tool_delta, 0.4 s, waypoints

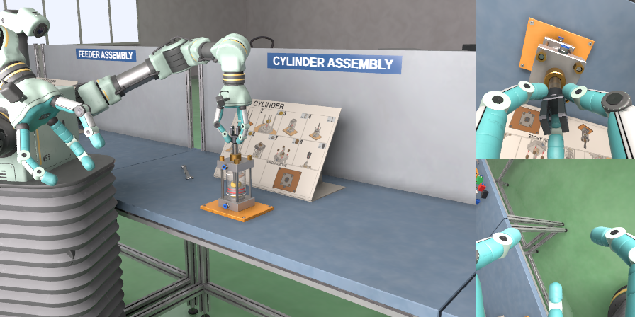R -257 198 792, 62 75 -24, -69 66 28, 86, tips 0 -51 147, 45 25 147, -45 25 147. L -13 293 1404, 0 100 0, -99 0 -12, 20, tips 0 17 146, 16 -9 146, -16 -9 146. Base. Camera 504, 0 24 97, 100 2 0

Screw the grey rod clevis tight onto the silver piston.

R500500500500500500499t500499500i500500500m499500500 L500500499500500476519t500511500i508496500m493495500 B500500500
